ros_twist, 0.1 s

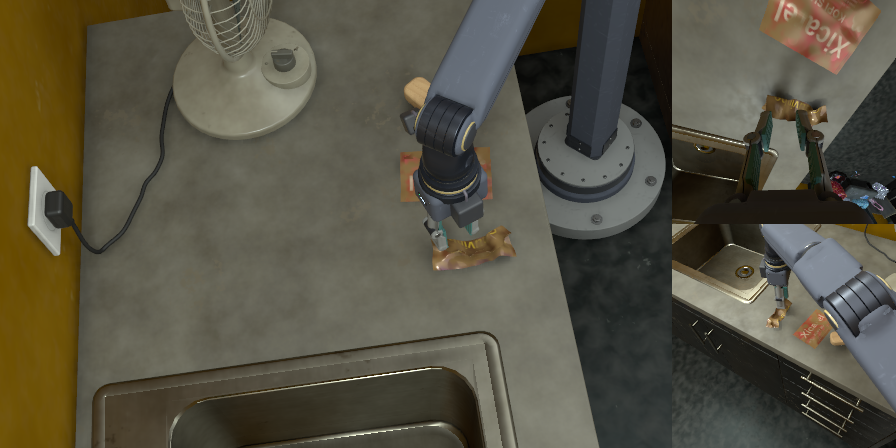R 675 179 63, 0 0 -100, -92 40 0, 30. Camera 1110 552 1171, -28 -39 -88, -63 76 -14

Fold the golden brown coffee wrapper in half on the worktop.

twist: {linear: {x: -0.009, y: -0.011, z: -0.005}, angular: {x: 0.00, y: 0.00, z: -0.59}}
gripper: {position: 0.030}
